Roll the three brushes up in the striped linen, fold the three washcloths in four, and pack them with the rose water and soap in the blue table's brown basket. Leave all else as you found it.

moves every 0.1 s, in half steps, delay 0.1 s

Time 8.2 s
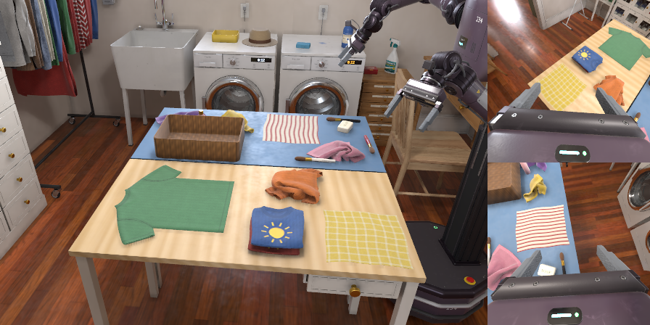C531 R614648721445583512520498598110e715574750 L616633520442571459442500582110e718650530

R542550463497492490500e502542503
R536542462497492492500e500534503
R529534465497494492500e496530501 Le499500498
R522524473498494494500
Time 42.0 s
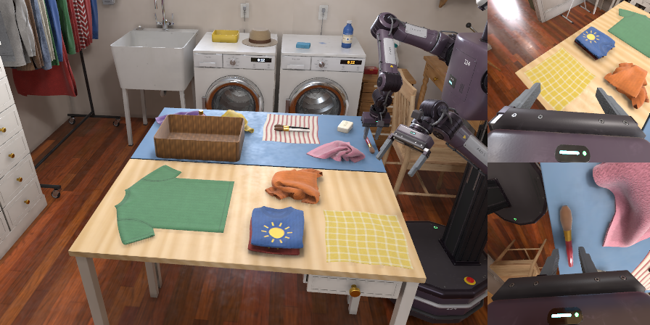C531 R640711645502597526400500505038e648599686 L617671520442571460442499582110e719687530

R501538502498498501500
R501534502
R501524502e496514488
R501512502e498504491
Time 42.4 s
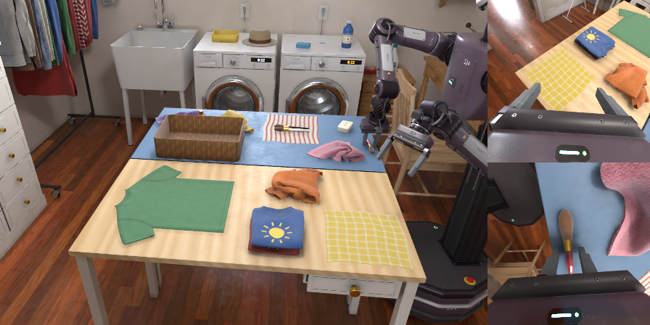C531 R640719645501597526400500504038e647604684 L616671520442571460442500582110e719687530

hold
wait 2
R501498502500500500496
hold
hold
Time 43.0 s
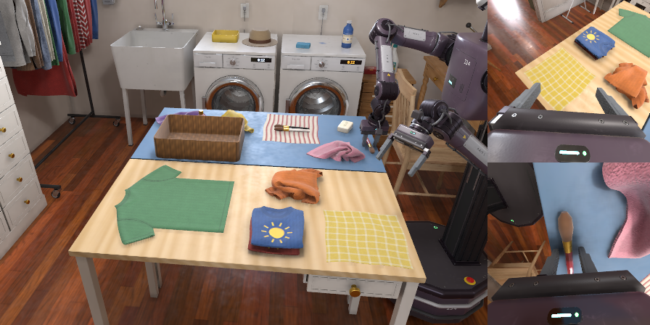C531 R639719645501597526400500505038e647604683 L617671520442571460442500582110e719687530

hold
hold
R504500502500500500496
hold
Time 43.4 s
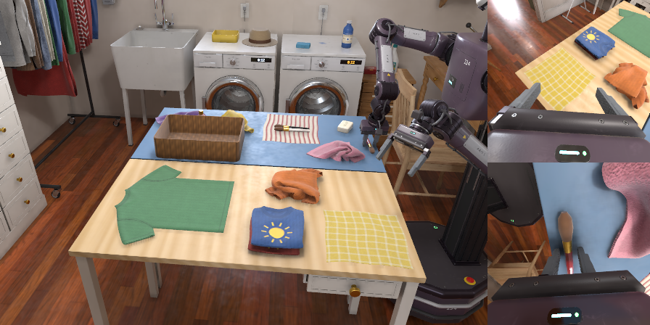C531 R639719645501597526400500504030e647604683 L617671520442571460442500582110e719687530

R501500502500500500496
hold
R501498502498500501496
hold
